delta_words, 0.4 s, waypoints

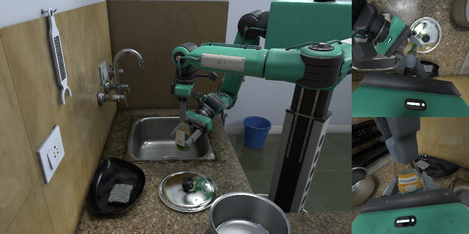R 21 494 822, -63 36 -68, -73 -1 68, 64. L 31 403 833, -1 100 0, -19 0 -98, 27. Camera 1518, 0 44 90, 100 -1 0

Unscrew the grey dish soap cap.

R left 1 cw 1 close 10 L up 1 tipaway 1 ccw 56 close 27
